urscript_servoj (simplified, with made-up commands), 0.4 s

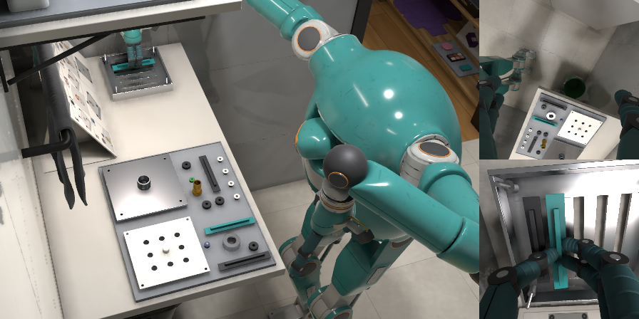R joints 57 97 -64 67 -73 75 80, 392 -655 42, -1 0 -100, 11 99 0, 2, tips 0 -9 145, 12 11 147, -12 9 146. L joints 112 96 -64 115 -58 109 66, 339 320 319, -1 0 -100, 96 26 -1, 126, tips 0 75 145, 12 -74 147, -12 -74 147. Torso joints 469. Base. Camera 849 885 1350, -33 -59 -74, -90 42 6
right: servoj([0.9861, 1.6844, -1.1222, 1.1703, -1.2677, 1.3012, 1.3970])
right: rq_move(250)
right: set_thumb([0.000, -0.009, 0.145])
right: set_index([0.012, 0.011, 0.147])
right: set_middle([-0.012, 0.009, 0.146])
left: servoj([1.9482, 1.6674, -1.1170, 1.9996, -1.0163, 1.9082, 1.1572])
left: rq_move(0)
left: set_thumb([0.000, 0.075, 0.145])
left: set_index([0.012, -0.074, 0.147])
left: set_middle([-0.012, -0.074, 0.147])
set_torso([0.469])
set_base([0.000, 0.000, 0.0000])

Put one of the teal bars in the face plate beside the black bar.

right: servoj([0.9714, 1.6714, -1.1265, 1.1666, -1.2686, 1.2784, 1.3968])
right: rq_move(255)
right: set_thumb([0.000, 0.000, 0.140])
right: set_index([0.012, 0.001, 0.143])
right: set_middle([-0.012, 0.002, 0.143])
